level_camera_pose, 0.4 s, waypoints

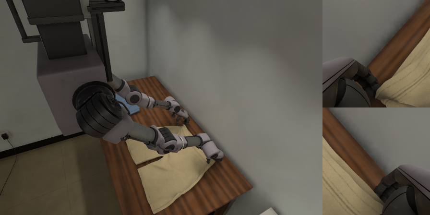R 350 983 685, -2 100 -3, 71 4 70, 29, tips 15 26 124, 23 70 125, 5 71 125, -13 68 122, -33 70 110. L 195 983 995, -4 100 -1, -99 -4 -14, 40, tips 15 -19 125, 23 -74 126, 5 -75 125, -13 -75 122, -34 -75 110. Base. Camera 1015, 3 64 77, 100 -4 0
R587746421498600497571504570029t500500500i500500500m500500500r500500500l500500500 L549746499496600499401496486040t500500500i500500500m500500500r500500500l500500500 B500500500

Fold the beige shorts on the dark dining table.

R587740421498600497571504570046t500490501i501508500m500507500r499510500l498509500 L549740499496600499401496486047t500504500i501497500m500497500r499497500l499496500
